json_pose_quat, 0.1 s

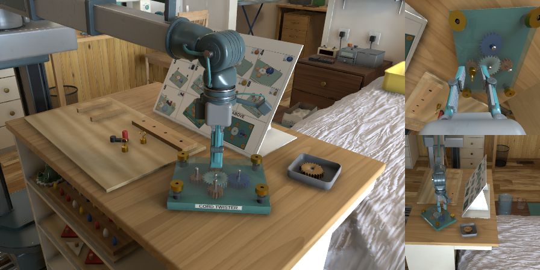R 929 101 62, 0 0 -100, 65 -76 0, 32. Base. Camera 1342 -390 430, -61 66 -44, 73 69 2
{"arm": {"position": [0.929, 0.101, 0.062], "rotation": [0.000, -0.938, -0.346, 0.002], "gripper": 0.032}, "base": [0.000, 0.000, 0.000]}

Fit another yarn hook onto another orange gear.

{"arm": {"position": [0.929, 0.101, 0.068]}}
